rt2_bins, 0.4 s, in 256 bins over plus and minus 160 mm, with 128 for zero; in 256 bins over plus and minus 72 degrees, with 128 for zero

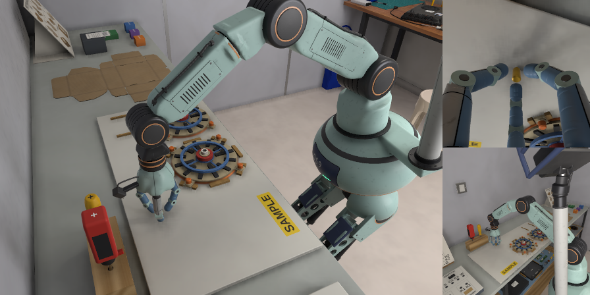R 584 105 38, 0 0 -100, -16 -99 0, 24, tips 0 -20 147, 17 10 147, -17 10 147. Base. Camera 623 717 678, -25 -76 -60, -95 31 0

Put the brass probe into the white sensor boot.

0 128 128 128 128 128 128 240 128 133 127 124 126 127 132 126 127 128 128 128
